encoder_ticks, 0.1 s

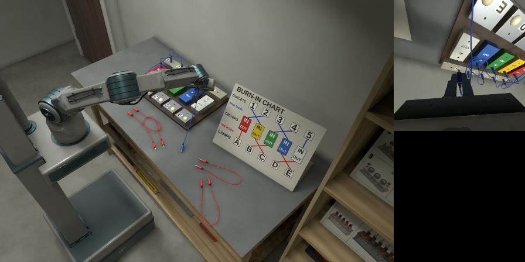R joints 68 58 60 91 -28 36 -45, 650 -223 167, 48 31 -82, -54 84 0, 11. Torso joints 539. Base. Camera -138 -1042 1164, 44 49 -75, 74 -67 -1
2822,2703,2735,3080,1733,2456,1541,11,539,0,0,2048

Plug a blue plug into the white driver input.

2772,2762,2710,3051,1719,2389,1541,0,539,0,0,2048
